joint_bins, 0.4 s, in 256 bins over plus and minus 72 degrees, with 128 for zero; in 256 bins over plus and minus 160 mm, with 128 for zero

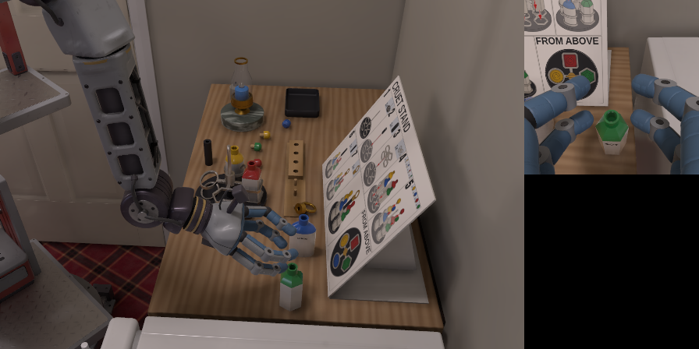R joints -16 63 109 -29 -56 94, 781 290 152, 65 61 -45, 68 -73 0, 36, tips 18 -26 146, 18 26 147, -18 26 147, -18 -26 147. Torso joints 595. Base. Camera 1194 -200 827, -54 56 -62, 72 69 0

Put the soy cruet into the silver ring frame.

127 134 121 129 128 128 73 128 128 128 128 128 128 128 128 128 128 128 128 128 128 128 128
